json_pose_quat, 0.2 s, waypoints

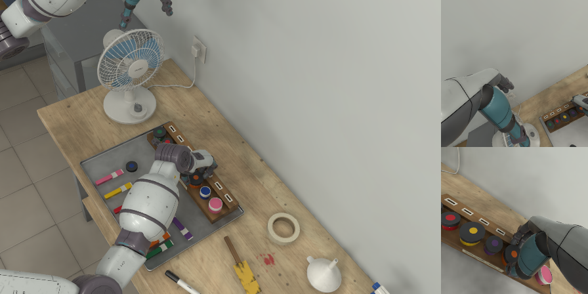R 848 -172 76, 0 0 -100, 100 -2 0, 47, tips 22 24 153, 34 91 155, 9 91 154. L 817 92 581, 0 0 -100, -100 0 0, 119, tips 21 14 152, 30 -130 154, 6 -130 154. Base. Camera 283 -814 1371, 44 43 -79, 79 -60 12
{"right": {"position": [0.848, -0.172, 0.076], "rotation": [0.001, 0.714, 0.700, -0.001], "gripper": 0.047, "thumb": [0.022, 0.024, 0.153], "index": [0.034, 0.091, 0.155], "middle": [0.009, 0.091, 0.154]}, "left": {"position": [0.817, 0.092, 0.581], "rotation": [0.002, 0.707, -0.708, -0.001], "gripper": 0.119, "thumb": [0.021, 0.014, 0.152], "index": [0.030, -0.130, 0.154], "middle": [0.006, -0.130, 0.154]}, "base": [0.000, 0.000, 0.000]}

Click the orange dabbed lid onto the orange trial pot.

{"right": {"position": [0.848, -0.172, 0.068], "rotation": [0.000, 0.710, 0.704, -0.003], "gripper": 0.032, "thumb": [0.023, 0.044, 0.150], "index": [0.033, 0.082, 0.153], "middle": [0.009, 0.081, 0.151]}, "left": {"rotation": [0.000, 0.707, -0.707, 0.000]}, "base": [0.000, 0.000, -0.001]}
